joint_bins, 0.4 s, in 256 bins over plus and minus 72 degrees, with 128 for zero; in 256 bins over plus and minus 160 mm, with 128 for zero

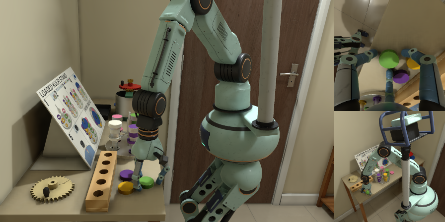R joints -44 40 107 -11 27 55, 320 341 815, 0 1 -100, 100 -2 0, 62, tips 0 -39 146, 34 20 147, -34 20 146. Torso joints 278. Base. Camera 349 1044 1292, -10 -94 -33, -99 9 7

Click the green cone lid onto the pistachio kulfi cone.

128 128 128 128 128 128 91 128 131 128 124 125 128 135 124 128 128 128 128 128
